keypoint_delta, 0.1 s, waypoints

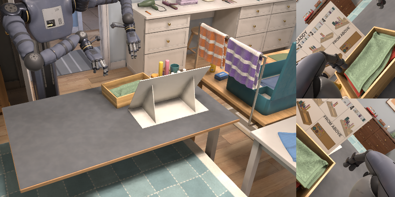R -247 825 1579, 12 98 -17, 72 -20 -66, 80, tips 15 -1 125, 24 94 126, 6 94 125, -10 40 66, -21 39 60. L -76 802 1784, 8 99 -12, -27 13 95, 80, tips 15 1 125, 23 -94 125, 6 -94 125, -10 -40 66, -21 -39 60. Base. Camera 1004, 2 53 85, 100 -3 0

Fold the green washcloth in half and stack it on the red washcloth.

R466486517494497501494507513t500500500i500500500m500500500r500500500l500500499 L496497504500500500500500500t500500500i500500500m500500500r500500498l500500499 B500500500
